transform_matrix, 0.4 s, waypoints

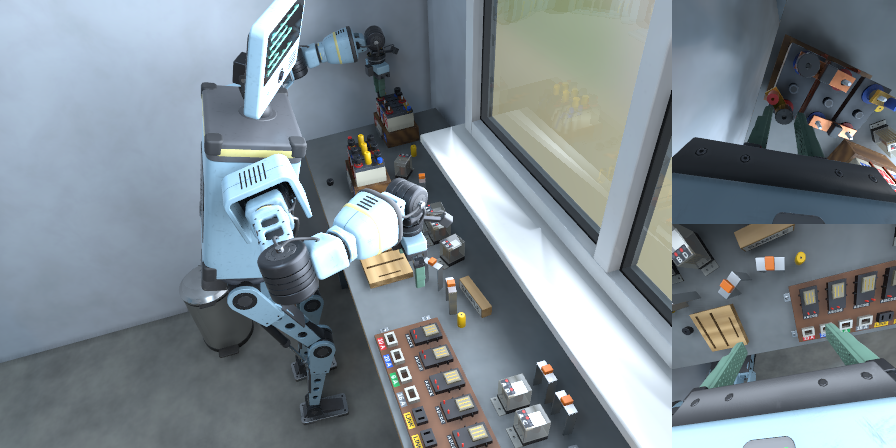R 333 -436 204, 0 1 -100, 0 -100 -1, 110. L 536 513 166, 0 0 -100, 14 -99 0, 31. Base. Camera 96 -1275 1113, 7 76 -65, 96 -22 -15
right matrix: 1.000 0.000 0.000 0.333 0.000 -1.000 0.009 -0.436 0.000 -0.009 -1.000 0.204; gripper: 0.110
left matrix: 0.990 0.142 -0.004 0.536 0.142 -0.990 0.000 0.513 -0.004 0.000 -1.000 0.166; gripper: 0.031
base: 0.000 0.000 0.000

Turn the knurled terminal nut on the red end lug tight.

right matrix: 1.000 0.000 0.000 0.333 0.000 -1.000 0.010 -0.436 0.000 -0.010 -1.000 0.204
left matrix: 0.992 0.127 -0.004 0.536 0.127 -0.992 -0.001 0.512 -0.004 0.000 -1.000 0.168; gripper: 0.037
